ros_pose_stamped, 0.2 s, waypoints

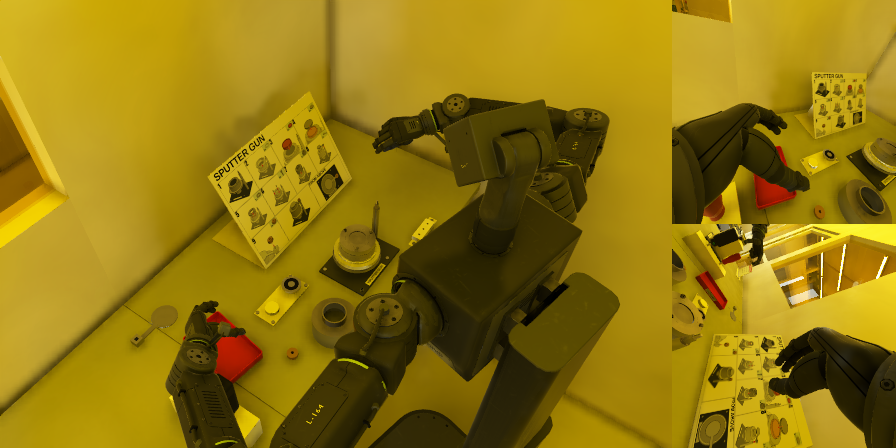R 526 -243 275, 56 35 -75, 9 88 47, 16, tips 13 25 105, 19 54 105, 6 54 105, -8 34 55, -17 32 50. L 377 333 259, 9 -76 -65, -99 -12 0, 70, tips 12 2 105, 20 -80 106, 6 -80 105, -8 -34 56, -18 -33 50. Base. Camera -237 588 1249, 50 -44 -75, -66 -75 0
right_pose: {position: {x: 0.5260, y: -0.2431, z: 0.2754}, orientation: {x: 0.111, y: 0.929, z: 0.219, w: 0.276}}
right_gripper: {position: 0.0161}
right_thumb: {thumb_x: 0.0131, thumb_y: 0.0251, thumb_z: 0.1050}
right_index: {index_x: 0.0195, index_y: 0.0542, index_z: 0.1050}
right_middle: {middle_x: 0.0055, middle_y: 0.0535, middle_z: 0.1054}
right_ring: {ring_x: -0.0080, ring_y: 0.0339, ring_z: 0.0555}
right_little: {little_x: -0.0174, little_y: 0.0323, little_z: 0.0496}
left_pose: {position: {x: 0.3774, y: 0.3334, z: 0.2593}, orientation: {x: 0.679, y: -0.602, z: 0.315, w: 0.277}}
left_gripper: {position: 0.0700}
left_thumb: {thumb_x: 0.0125, thumb_y: 0.0023, thumb_z: 0.1047}
left_index: {index_x: 0.0200, index_y: -0.0804, index_z: 0.1056}
left_middle: {middle_x: 0.0057, middle_y: -0.0801, middle_z: 0.1054}
left_ring: {ring_x: -0.0081, ring_y: -0.0338, ring_z: 0.0558}
left_little: {little_x: -0.0179, little_y: -0.0328, little_z: 0.0500}
base: {forward: 0.0000, left: 0.0000, turn_left: 0.000}

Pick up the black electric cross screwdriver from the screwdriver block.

right_pose: {position: {x: 0.5260, y: -0.2430, z: 0.2752}, orientation: {x: 0.112, y: 0.929, z: 0.219, w: 0.277}}
right_gripper: {position: 0.0160}
right_thumb: {thumb_x: 0.0132, thumb_y: 0.0244, thumb_z: 0.1043}
right_middle: {middle_x: 0.0055, middle_y: 0.0543, middle_z: 0.1056}
right_ring: {ring_x: -0.0081, ring_y: 0.0337, ring_z: 0.0551}
right_little: {little_x: -0.0181, little_y: 0.0322, little_z: 0.0492}
left_pose: {position: {x: 0.3358, y: 0.3878, z: 0.2638}, orientation: {x: 0.692, y: -0.585, z: 0.321, w: 0.274}}
left_index: {index_x: 0.0200, index_y: -0.0805, index_z: 0.1056}
left_middle: {middle_x: 0.0056, middle_y: -0.0802, middle_z: 0.1054}
left_ring: {ring_x: -0.0081, ring_y: -0.0338, ring_z: 0.0551}
left_little: {little_x: -0.0177, little_y: -0.0329, little_z: 0.0501}
base: {forward: 0.0000, left: -0.0001, turn_left: 0.000}
